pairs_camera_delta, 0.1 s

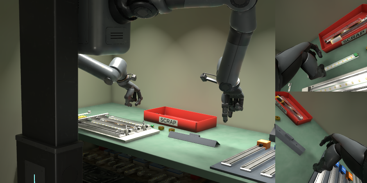R 348 95 1540, -3 99 16, 52 -12 85, 46, tips 17 4 122, 27 89 124, 6 44 74, -13 40 67. L -24 71 1935, -2 99 15, -54 12 -83, 12, tips 17 -26 107, 26 -66 109, 6 -44 75, -13 -40 66. Base. Camera 1331, 2 -99 -16

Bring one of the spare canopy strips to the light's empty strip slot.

R: position x=+1 y=+1 z=+0 grip=-1 thumb thumb_x=+0 thumb_y=+0 thumb_z=+0 index index_x=+1 index_y=-1 index_z=+0 middle middle_x=+0 middle_y=+0 middle_z=-1 ring ring_x=+0 ring_y=+0 ring_z=+0 | L: position x=-6 y=+19 z=+3 rotation rx=-0.1 ry=-0.1 rz=+0.2 grip=-1 thumb thumb_x=+0 thumb_y=+0 thumb_z=+0 index index_x=+0 index_y=+0 index_z=+0 middle middle_x=+0 middle_y=+0 middle_z=+0 ring ring_x=+0 ring_y=+0 ring_z=+0 | base forward=+0 left=+0 turn_left=+0.0
